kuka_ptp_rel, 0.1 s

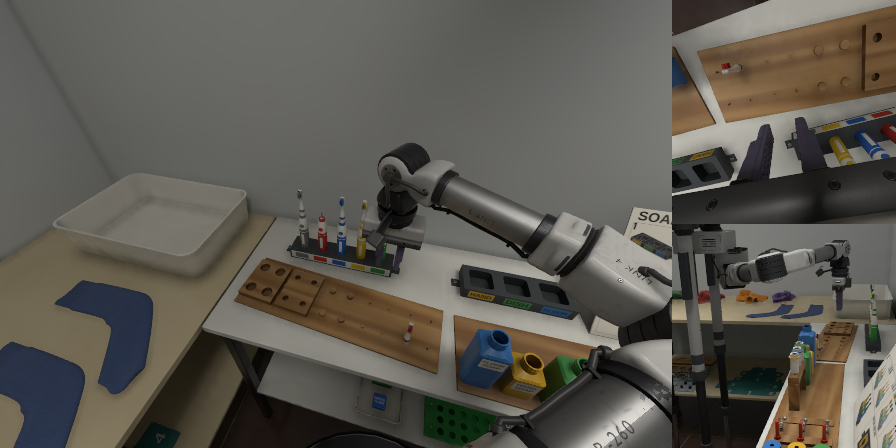R joints 61 99 -81 117 -78 94 -115, 667 -15 980, 1 -1 -100, 14 99 -1, 26. Torso joints 626. Base. Camera 253 16 1426, 75 15 -65, 19 -98 0

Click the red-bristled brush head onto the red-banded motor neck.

PTP_REL {A1 3.07, A2 -1.07, A3 -1.01, A4 2.91, A5 -1.32, A6 -0.77, A7 -0.40}
